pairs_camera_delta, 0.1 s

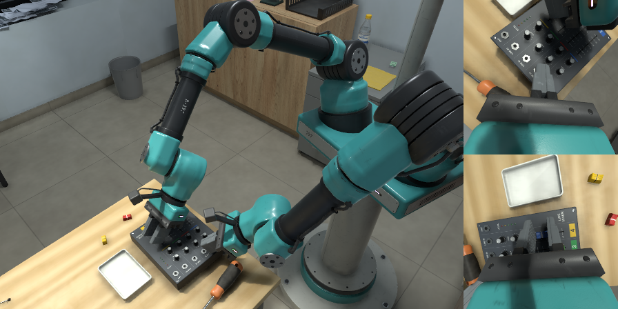R -194 200 917, -46 87 17, -69 -47 55, 23. L -54 220 895, -76 44 48, 10 -65 75, 0. Camera 808, 0 -76 -65

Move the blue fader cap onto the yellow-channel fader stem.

R: position x=+0 y=-1 z=-1 rotation rx=+0.1 ry=+0.0 rz=+0.0 grip=+15 | L: position x=+0 y=+5 z=+5 rotation rx=+0.1 ry=+0.4 rz=-0.4
